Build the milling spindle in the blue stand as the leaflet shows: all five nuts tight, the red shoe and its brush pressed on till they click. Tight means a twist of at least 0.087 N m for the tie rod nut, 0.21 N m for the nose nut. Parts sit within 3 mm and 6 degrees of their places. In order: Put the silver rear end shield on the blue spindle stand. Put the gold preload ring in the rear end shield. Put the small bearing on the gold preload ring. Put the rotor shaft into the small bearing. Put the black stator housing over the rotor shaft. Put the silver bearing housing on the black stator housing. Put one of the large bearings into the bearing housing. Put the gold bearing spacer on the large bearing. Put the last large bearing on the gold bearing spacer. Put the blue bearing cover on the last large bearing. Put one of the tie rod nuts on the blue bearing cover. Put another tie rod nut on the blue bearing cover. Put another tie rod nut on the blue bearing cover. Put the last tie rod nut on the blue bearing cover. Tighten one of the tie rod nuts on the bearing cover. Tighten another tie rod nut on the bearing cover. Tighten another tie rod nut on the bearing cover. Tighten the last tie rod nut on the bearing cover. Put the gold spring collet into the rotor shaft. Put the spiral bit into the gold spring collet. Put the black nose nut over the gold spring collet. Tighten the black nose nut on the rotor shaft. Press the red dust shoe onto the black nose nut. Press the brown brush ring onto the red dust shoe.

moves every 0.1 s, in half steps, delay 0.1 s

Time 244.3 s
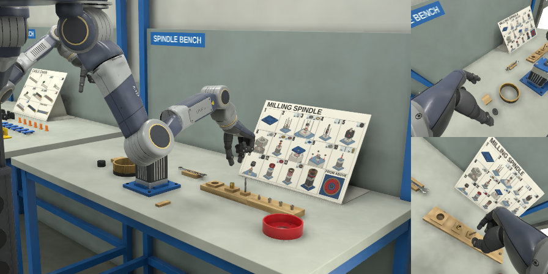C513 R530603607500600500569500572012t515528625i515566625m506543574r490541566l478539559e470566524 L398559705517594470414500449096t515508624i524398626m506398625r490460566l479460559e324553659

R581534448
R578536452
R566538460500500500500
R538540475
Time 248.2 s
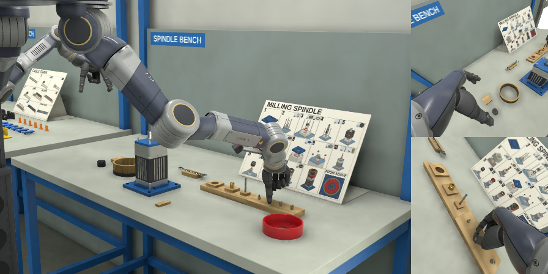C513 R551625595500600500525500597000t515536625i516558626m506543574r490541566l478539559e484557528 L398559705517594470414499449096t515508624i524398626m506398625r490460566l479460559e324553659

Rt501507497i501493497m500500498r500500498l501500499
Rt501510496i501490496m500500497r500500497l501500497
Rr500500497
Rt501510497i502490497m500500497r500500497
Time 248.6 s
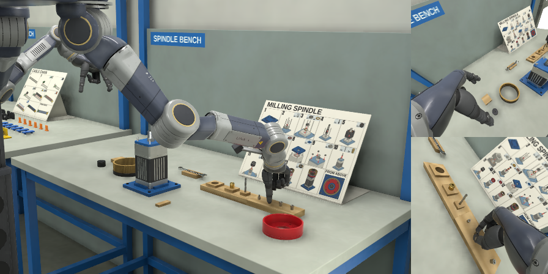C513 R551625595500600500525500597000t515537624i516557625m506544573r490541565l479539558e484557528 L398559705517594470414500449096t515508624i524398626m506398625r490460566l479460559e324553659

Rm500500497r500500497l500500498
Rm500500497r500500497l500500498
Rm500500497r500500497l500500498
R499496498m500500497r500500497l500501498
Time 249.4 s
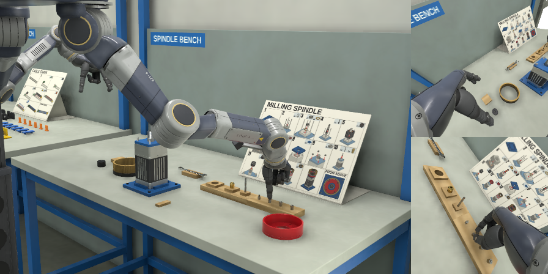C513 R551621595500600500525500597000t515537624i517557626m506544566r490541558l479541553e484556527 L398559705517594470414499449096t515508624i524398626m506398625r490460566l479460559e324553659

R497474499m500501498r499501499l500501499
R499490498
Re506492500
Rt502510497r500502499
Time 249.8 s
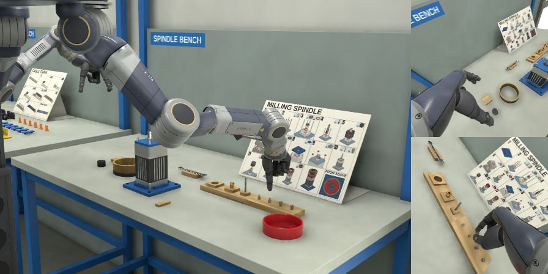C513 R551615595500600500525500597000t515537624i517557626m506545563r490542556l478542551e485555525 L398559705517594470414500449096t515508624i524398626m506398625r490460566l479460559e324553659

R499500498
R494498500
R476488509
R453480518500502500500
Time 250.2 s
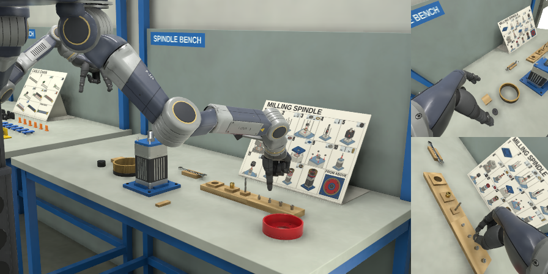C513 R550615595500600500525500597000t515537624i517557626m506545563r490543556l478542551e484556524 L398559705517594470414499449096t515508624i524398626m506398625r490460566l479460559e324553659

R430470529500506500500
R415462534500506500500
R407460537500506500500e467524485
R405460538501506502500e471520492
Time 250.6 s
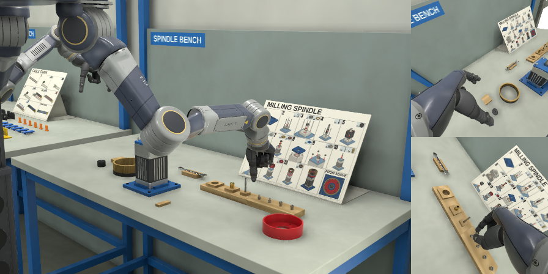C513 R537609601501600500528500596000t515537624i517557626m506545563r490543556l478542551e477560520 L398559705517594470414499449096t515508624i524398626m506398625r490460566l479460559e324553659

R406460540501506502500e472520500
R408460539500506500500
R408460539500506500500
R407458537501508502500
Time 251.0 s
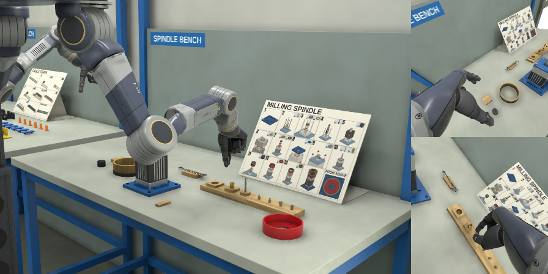C513 R514599611501600500533500594000t515537624i517557626m506545563r490543556l478542551e469566520 L398559705517594470414499449096t515508624i524398626m506398625r490460566l479460559e324553659

R407460537499508503500
R407460537498506501500e499508526
R405460538500506500500e505504530
R407460537500506500500
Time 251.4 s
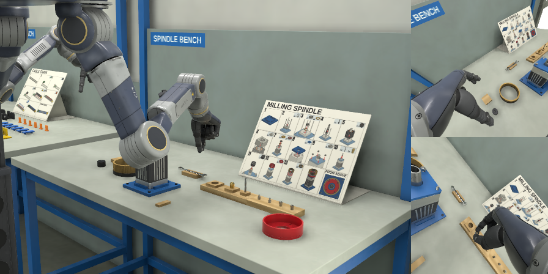C513 R494591620500600500538500592000t515537624i517557626m506545563r490543556l478542551e467569526 L398559705517594470414500449096t515508624i524398626m506398625r490460566l479460559e324553659

R407460537500506500500
R407460537501506502500
R408460539501506502500
R408460539500506500500e529480577
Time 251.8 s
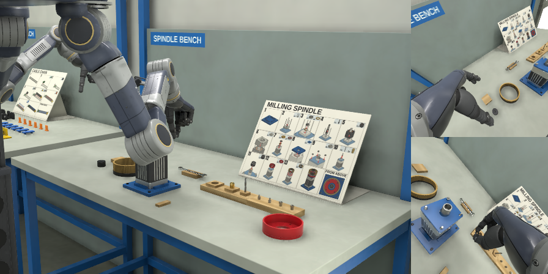C513 R474582628500600500543500590000t515537624i517557626m506545563r490543556l478542551e470568538 L398559705517594470414500449096t515508624i524398626m506398625r490460566l479460559e324553659

R409460536500506500500e528476586
R409464536500506500500e515476592
R415482534500506500500e499482582
R427506527501506502500e487492556
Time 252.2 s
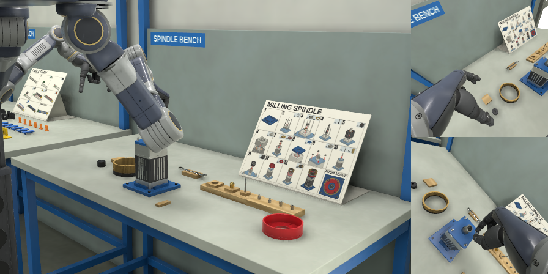C513 R454574637501600500547500588000t515537624i517557626m506545563r490543556l478542551e473563557 L398559705517594470414499449096t515508624i524398626m506398625r490460566l479460559e324553659

R458536514
R485556501
R500556496t503509497i501489496
R502542495
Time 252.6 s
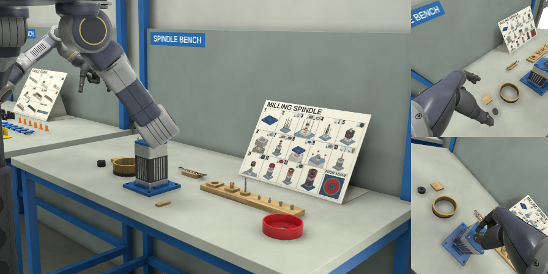C513 R446583640500600499549501587000t515537624i517557626m506545563r490543556l478542551e469567555 L398559705517594470414500449096t515508624i524398626m506398625r490460566l479460559e324553659

R501522497
R499508498
Rt500510497i502490497
hold
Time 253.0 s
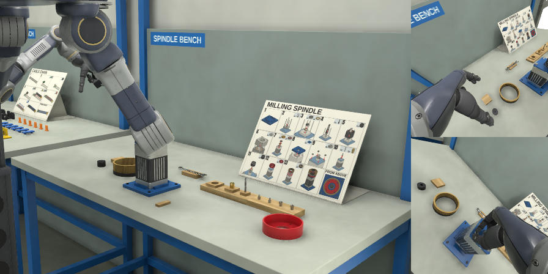C513 R446587640500600500549500587000t517537624i516557625m506545563r490543556l478542551e468568553 L398559705517594470414500449096t515508624i524398626m506398625r490460566l479460559e324553659

hold
hold
R500498496
R502498495
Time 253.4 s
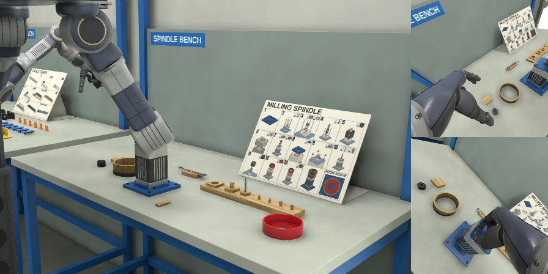C513 R446587640500600500549500587000t517537624i517557626m506545563r490543556l478542551e468568553 L398559705517594470414500449096t515508624i524398626m506398625r490460566l479460559e324553659

hold
hold
hold
R500500496503500497500
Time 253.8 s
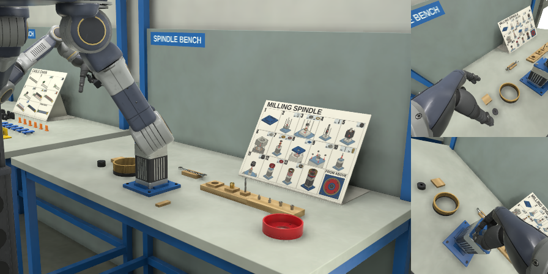C513 R446587640500600500549500587000t517537624i517557626m506545563r490543556l478542551e468568553 L398559705517594470414500449096t515508624i524398626m506398625r490460566l479460559e324553659

R500498494507500495500
R500498494507500497500
R499500496506500498500
R500504496e502500495
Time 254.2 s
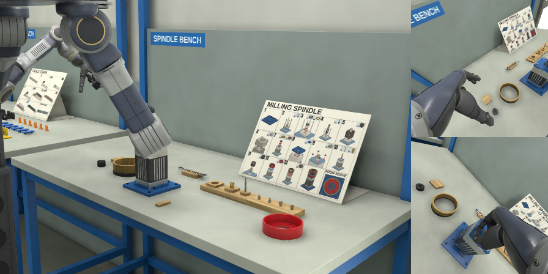C513 R446587640502600504549495587000t517537624i517557626m506545563r490543556l478542551e466569550 L398559705517594470414500449096t515508624i524398626m506398625r490460566l479460559e324553659

R501508497502500499500t500509497i501489496
R501510497
R499510496
R500506496
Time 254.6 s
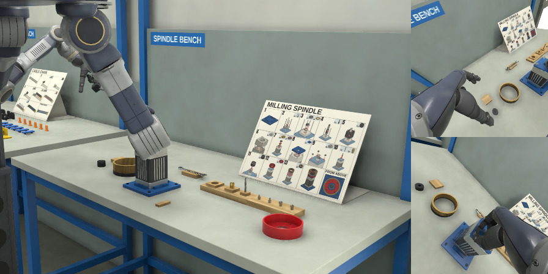C513 R446589640503600505549495587000t516536624i516557626m506545563r490543556l478542551e466570549 L398559705517594470414500449096t515508624i524398626m506398625r490460566l479460559e324553659

hold
hold
Rt500507498i501492497
Rt500502499i500497499
Rt500499500i500501500
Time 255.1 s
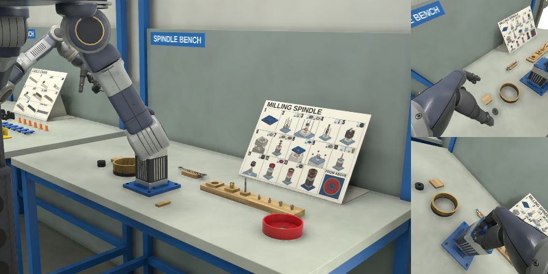C513 R447590640503600505549495587000t516536624i516557625m506545563r490543556l478542551e466570548 L398559705517594470414500449096t515508624i524398626m506398625r490460566l479460559e324553659

Rt500498500i500502500
Rt500497500i500503500
Rt500496500i499504500
Rt500494500i499507500m500498503r500498504l501498502
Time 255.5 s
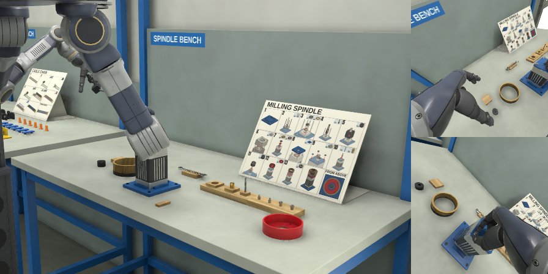C513 R447590639503600505549495587004t516534624i516559626m506545563r490543556l478542551e466570548 L398559705517594470414500449096t515508624i524398626m506398625r490460566l479460559e324553659

Rt499495500m500497505r500499503l500499503
Rt499497500i500503500m500500506r500498507l501498506
Rm500500504r500499504
Rm500500503l500500503
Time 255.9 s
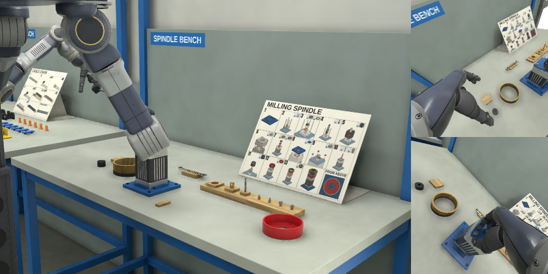C513 R447590639503600505549495587011t515528624i515566626m506543568r490541561l478540556e466570548 L398559705517594470414500449096t515508624i524398626m506398625r490460566l479460559e324553659

Rm500500502r500500502l500500502
Rm500500502r500500502l500500502
Rm500500502r500500502
Rm500500502r500500502
R499494498m500500502
R499474498m500500502r500499501
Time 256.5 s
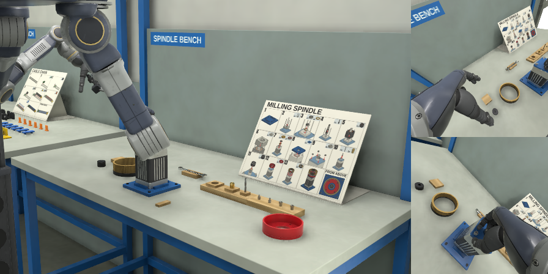C513 R447590639503600505549495587011t515528624i515565626m507543572r490541565l478539559e466570549 L398559705517594470414500449096t515508624i524398626m506398625r490460566l479460559e324553659

R501448497m500501502r500499501
R510430492
R524428485500502500500e531474527
R553464471498504501500
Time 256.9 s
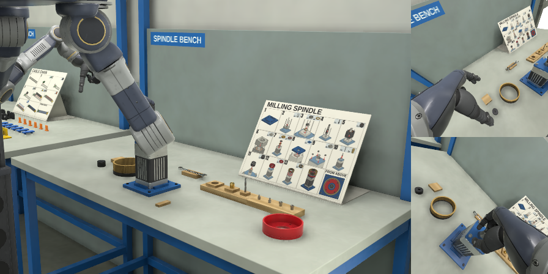C513 R448578639503600505549494587011t515528624i515565626m507543574r490540566l478539559e471566555 L398559705517594470414500449096t515508624i524398626m506398625r490460566l479460559e324553659

R580508462498506501500
R588530456498506501500
R588534454500506500500e479518420
R586534455500506500500e477512427
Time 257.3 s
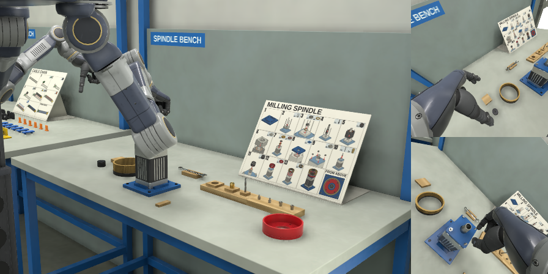C513 R465579631502600504553496585011t515528624i515565626m507544574r490540566l478539559e468569539 L398559705517594470414500449096t515508624i524398626m506398625r490460566l479460559e324553659

R586534457500506500500e475510439
R589534458498506501500e477506449
R589536458498506501500e481502456
R588534456500506500500e488500462
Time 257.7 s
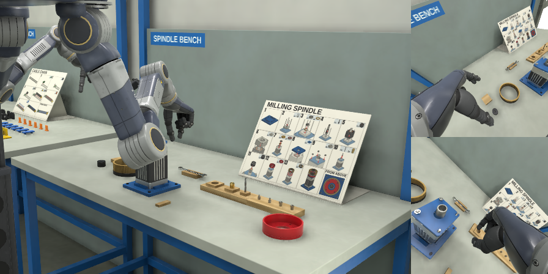C513 R484587622502600503556497582011t515528624i515565626m507544574r490540566l478539559e463571527 L398559705517594470414500449096t515508624i524398626m506398625r490460566l479460559e324553659

R588534456499506498500e494498466
R588534456499506498500
R588534456500506500500
R588534456498506501500
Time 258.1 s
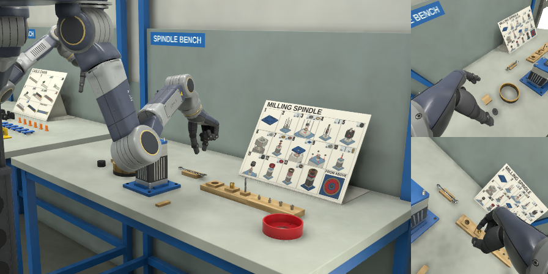C513 R503595613502600502560497580011t515528624i515565626m507544574r490540566l478539559e462570521 L398559705517594470414500449096t515508624i524398626m506398625r490460566l479460559e324553659

R587534459498506501500
R587532459500506500500e524482485
R586532457500506500500e527480486
R588534456500506500500e528480489
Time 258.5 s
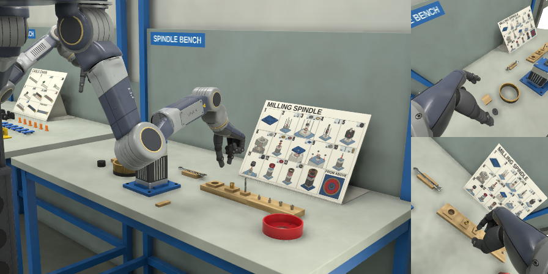C513 R523603604501600501563499577011t515528624i515565626m507544574r490540566l478539559e467566517 L398559705517594470414500449096t515508624i524398626m506398625r490460566l479460559e324553659

R586534457500506500500e532480494
R586534457499506498500e533478498
R585532460499506498500
R581532461500506500500
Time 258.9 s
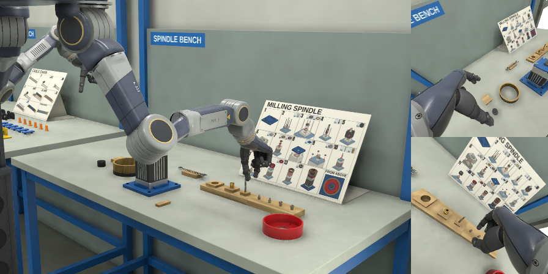C513 R542610595501600500567499575011t515528624i515565626m507544574r490540566l478539559e474561517 L398559705517594470414500449096t515508624i524398626m506398625r490460566l479460559e324553659

R576528463500506500500
R558522472
R539514479499502498500
R519506489499502498500
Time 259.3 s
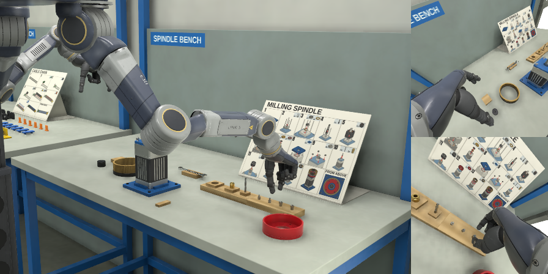C513 R557616588500600500569500572011t515528624i515565626m507544574r490540566l478539559e480557520 L398559705517594470414499449096t515508624i524398626m506398625r490460566l479460559e324553659

hold
R497498499
hold
hold
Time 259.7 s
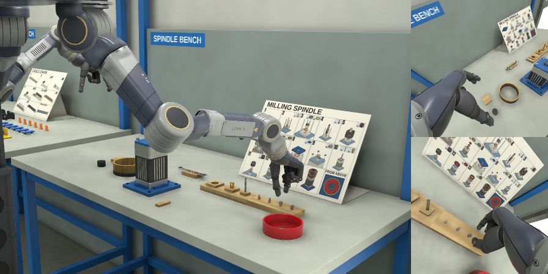C513 R559617588501600500569500572011t515528624i515565626m507544574r490540566l478539559e481557520 L398559705517594470414500449096t515508624i524398626m506398625r490460566l479460559e324553659

hold
R498500501
R496500501
hold
hold
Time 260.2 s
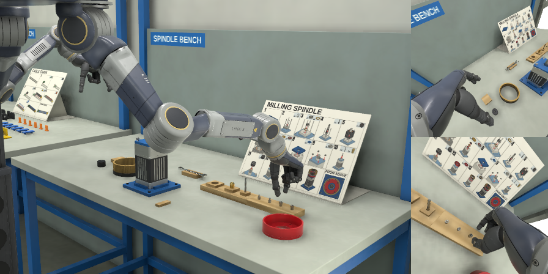C513 R558617588501600500569500572011t515528624i515565626m507544574r490540566l478539559e481557520 L398559705517594470414499449096t515508624i524398626m506398625r490460566l479460559e324553659

hold
R497500499500492500500
R497502499500484500500
R499502498501476502500
R499504498501470502500
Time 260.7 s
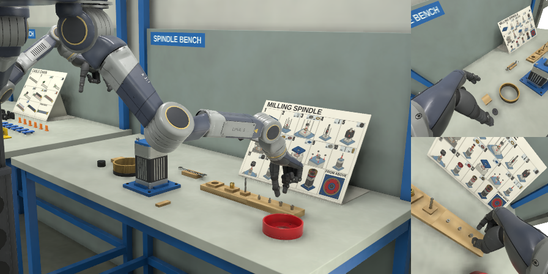C513 R558618588501600500563500577011t515528624i515565626m507544574r490540566l478539559e482556520 L398559705517594470414500449096t515508624i524398626m506398625r490460566l479460559e324553659

R499504498500468500500
R497504499500466500500
R497504499500466500500
R497506499500468500500
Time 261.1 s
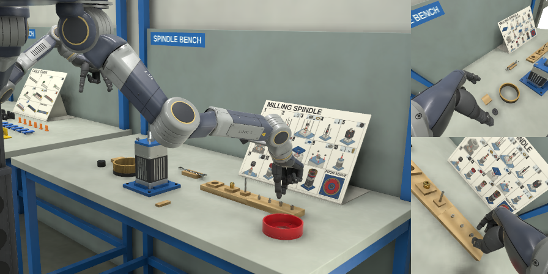C513 R558619588500600500542500591011t515528624i515565626m507544574r490540566l478539559e486554524 L398559705517594470414500449096t515508624i524398626m506398625r490460566l479460559e324553659

R499512498500472500500
R497520499500480500500
R497524499500490500500
R497524499
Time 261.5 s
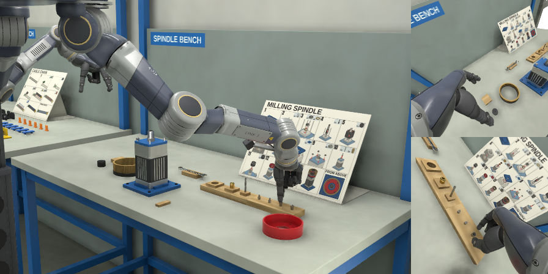C513 R558622588500600500525500597011t515528624i515565626m507544574r490540566l478539559e488552529 L398559705517594470414499449096t515508624i524398626m506398625r490460566l479460559e324553659

R497514499
R497504499
hold
Rt500504500i500495500
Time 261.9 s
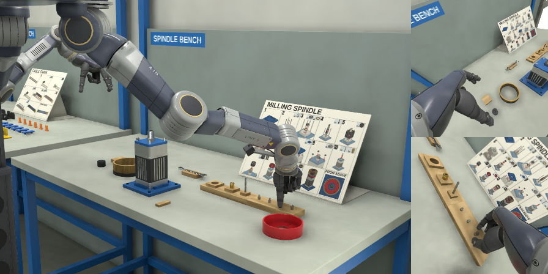C513 R558625588500600500525500597011t515528624i515565626m507544574r490540566l478539559e488552530 L398559705517594470414500449096t515508624i524398626m506398625r490460566l479460559e324553659

Rt500505500
Rt500505500i500494500
Rt500505500i501494500
Rt500504500i501494500
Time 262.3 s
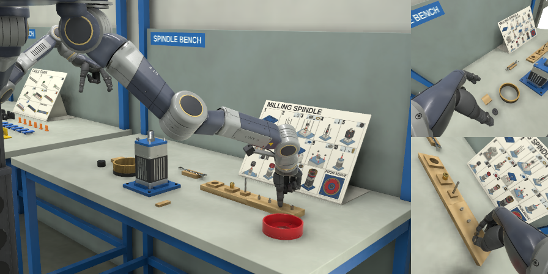C513 R558625588500600500525500597003t515534624i516559626m507544574r490540566l478539559e488552530 L398559705517594470414499449096t515508624i524398626m506398625r490460566l479460559e324553659

Rt500504500i501494500
Rt500501499i500497499
Rt500506498i501493497m500500499r500500499
Rt501510496i502489495m500500497r500500497l501500497
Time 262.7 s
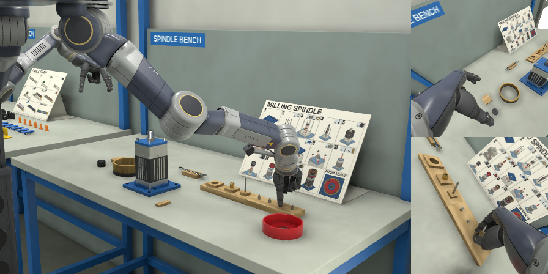C513 R558625588500600500525500597000t515535624i516556626m507544574r490540566l478539559e488552530 L398559705517594470414500449096t515508624i524398626m506398625r490460566l479460559e324553659

hold
Rt501510497m500500497r500500497
R497496497m500500497r500500497l501500498
R497478497m500500497l500500498e506492487
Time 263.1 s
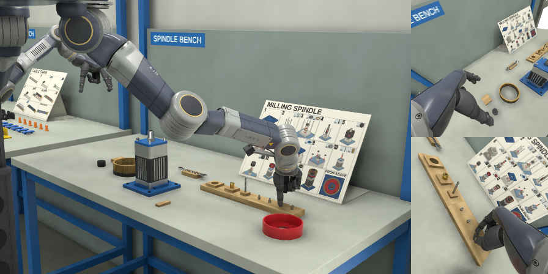C513 R558625588500600500525500597000t515536624i516556625m507544570r490540562l479540556e488552530 L398559705517594470414499449096t515508624i524398626m506398625r490460566l479460559e324553659

R499460498i501490497m500500497r500500497l500500498e505490479
R499452498e505492479
R497458499m500500497r500501497l500501498e503492486
R497474499
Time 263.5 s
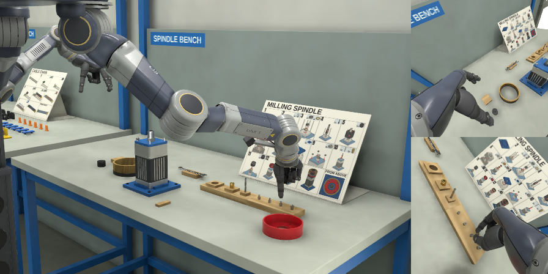C513 R558616588500600500525500597000t515536624i516556626m507544567r490540559l479540554e489550525 L398559705517594470414500449096t515508624i524398626m506398625r490460566l479460559e324553659

Rt502509497m500500497r500501498l500501498
hold
Rm500501498r500501498l500501498
R496496500
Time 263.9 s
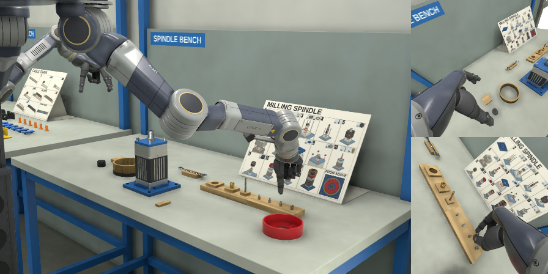C513 R558615588500600500525500597000t515536624i516556626m507544564r490541557l478541552e489550525 L398559705517594470414499449096t515508624i524398626m506398625r490460566l479460559e324553659

R478490510502502499500
R455484523502508499500m500500499r499502499
R433474538500512500500
R419468545500512500500e468524471
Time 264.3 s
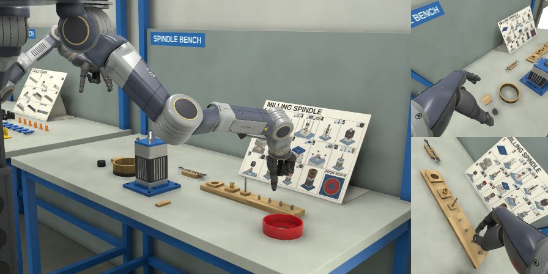C513 R552613592500600500529500596000t515536624i516556626m507545563r490542556l478542551e486553522 L398559705517594470414499449096t515508624i524398626m506398625r490460566l479460559e324553659

R411468548500514500500e468522478
R410468551501514502500
R410466551501514502500
R410466551500514500500
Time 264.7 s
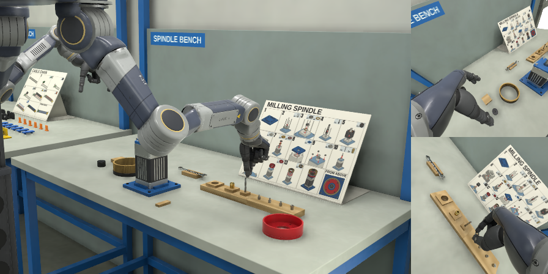C513 R530605604500600500540500592000t515536624i516556626m507545563r490543556l478542551e476560517 L398559705517594470414499449096t515508624i524398626m506398625r490460566l479460559e324553659

R412466550500516500500
R412468550501516502500e487518522
R411468548501514502500
R409468549500514500500
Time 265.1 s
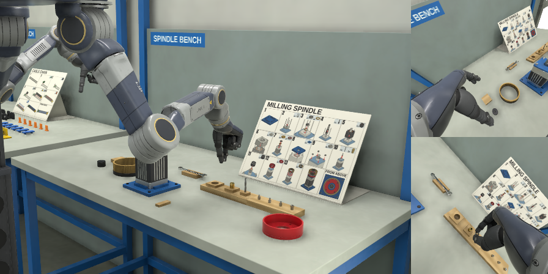C513 R511598615500600500550500587000t515536624i516556626m507545563r490543556l478542551e472565521 L398559705517594470414499449096t515508624i524398626m506398625r490460566l479460559e324553659

R412466550500514500500
R412468550499514503500e508504550
R412468550499516503500e515500556
R411466548500516500500e513498563
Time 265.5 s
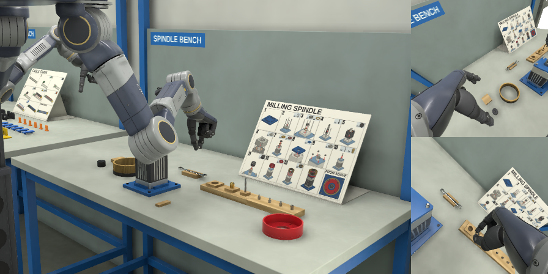C513 R494592625500600500558500581000t515536624i516556626m507545563r490543556l478542551e471567528 L398559705517594470414500449096t515508624i524398626m506398625r490460566l479460559e324553659

R411466548500514500500e514494572
R413468547500514500500e515488580
R422472542500512500500e512484577
R436480535500510500500e506486566
